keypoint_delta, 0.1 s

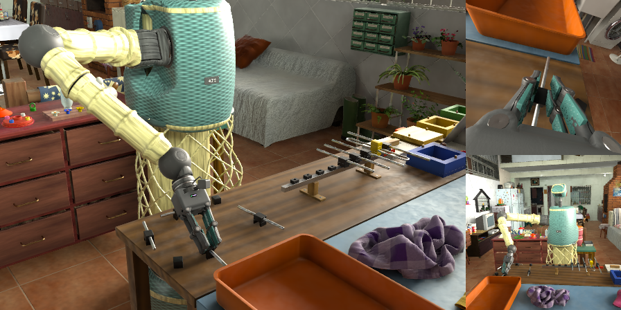R -61 663 1090, 40 63 -66, -85 0 -52, 21. Base. Camera 706, 0 37 93, 100 0 0

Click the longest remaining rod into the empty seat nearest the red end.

R499497500491500495510500507 B500500500
